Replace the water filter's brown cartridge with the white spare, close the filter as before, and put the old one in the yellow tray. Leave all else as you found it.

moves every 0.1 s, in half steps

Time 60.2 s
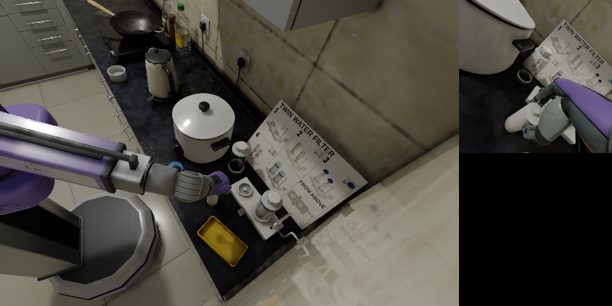C555 R505672329500600500576500565038t515518623i524571623m506570624r491532578l482532571e462618311

Rt501520495i499489498m500492497r500499496l501499496
Rt502525493i498486497m500488496l502499496
Rr500499496l502499496
R500490500t503525493i498486497m499488496r500499496l502500496
R500474500r500499496l501499496
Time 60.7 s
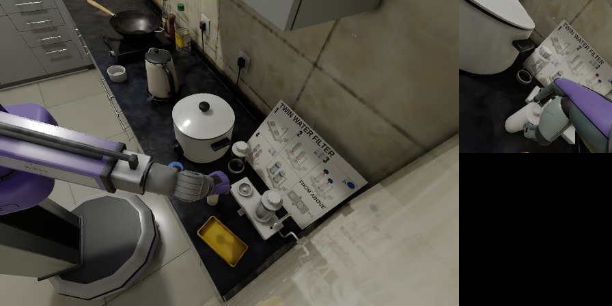C555 R505671329500600500576500565035t515520622i524569623m506569623r492530573l483531564e462618311

R509456502500494500500r500499496l501499496
R530438509500486500500r500499496l500499496
R556438516500478500500
R582450524500474500500r500499496l500500497
R599470528500472500500r500499496
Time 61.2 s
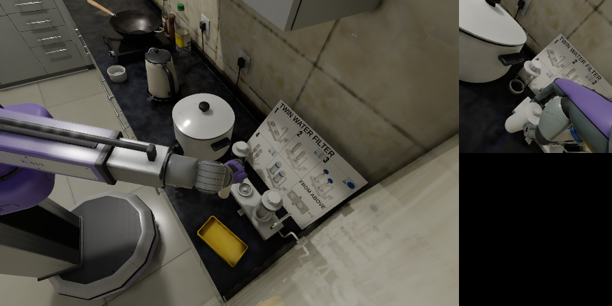C555 R518659333500600500564500577035t515520622i524569623m506569623r492529568l483530559e475608312

R603488532500470500500
R593498530502472500500r500500496l501501499
R571502523502478498500
R545502514502486498500
R518500507
